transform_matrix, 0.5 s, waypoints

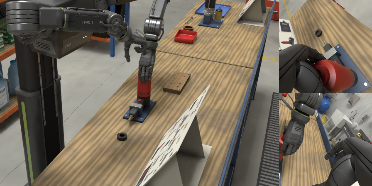R 429 -43 325, 3 17 -99, 46 88 16, 38, tips 12 5 105, 13 73 106, 6 36 62, -8 34 55, -18 33 50. L 376 133 165, -6 26 -96, -19 94 27, 73, tips 12 3 104, 17 -82 105, 3 -82 105, -11 -82 102, -23 -83 88. Base. Camera 1070 -1224 920, -41 77 -49, 87 48 4
right matrix: -0.890 0.455 0.032 0.429 0.454 0.875 0.168 -0.043 0.049 0.164 -0.985 0.325; gripper: 0.038; thumb: 0.012 0.005 0.105; index: 0.013 0.073 0.106; middle: 0.006 0.036 0.062; ring: -0.008 0.034 0.055; little: -0.018 0.033 0.050
left matrix: -0.980 -0.190 -0.055 0.376 -0.198 0.944 0.264 0.133 0.002 0.270 -0.963 0.165; gripper: 0.073; thumb: 0.012 0.003 0.104; index: 0.017 -0.082 0.105; middle: 0.003 -0.082 0.105; ring: -0.011 -0.082 0.102; little: -0.023 -0.083 0.088
base: 0.000 0.000 0.000

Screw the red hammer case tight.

right matrix: -0.890 0.455 0.032 0.429 0.454 0.875 0.168 -0.044 0.049 0.164 -0.985 0.325; index: 0.013 0.074 0.106; little: -0.017 0.033 0.049
left matrix: -0.207 -0.943 -0.261 0.379 -0.978 0.200 0.051 0.131 0.005 0.266 -0.964 0.166; thumb: 0.013 0.003 0.104; middle: 0.003 -0.083 0.105
